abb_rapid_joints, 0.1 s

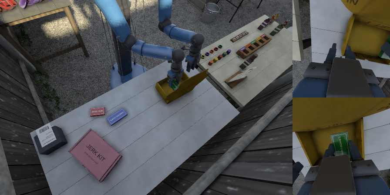R joints -29 24 83 -8 -94 31, 570 20 116, 26 -2 -96, -7 -100 0, 50. L joints -2 11 104 -1 -101 2, 541 200 128, 24 0 -97, -1 -100 0, 32. Torso joints 710. Base. Camera 827 -465 893, -32 31 -90, 57 82 8
T_ROB_R: MoveAbsJ [-29.1,23.6,83.0,-8.2,-93.7,31.5], vmax, fine, tool0;
T_ROB_R: g_MoveTo 49.8;
T_ROB_L: MoveAbsJ [-2.4,10.7,104.4,-0.7,-101.0,1.8], vmax, fine, tool0;
T_ROB_L: g_MoveTo 32.4;
Set_torso [709.6];
Set_base [0.0,0.0,0.0];

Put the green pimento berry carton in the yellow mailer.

T_ROB_R: MoveAbsJ [-29.0,23.2,82.4,-8.1,-92.6,31.1], vmax, fine, tool0;
T_ROB_R: g_MoveTo 46.6;
Set_base [0.0,0.2,0.0];
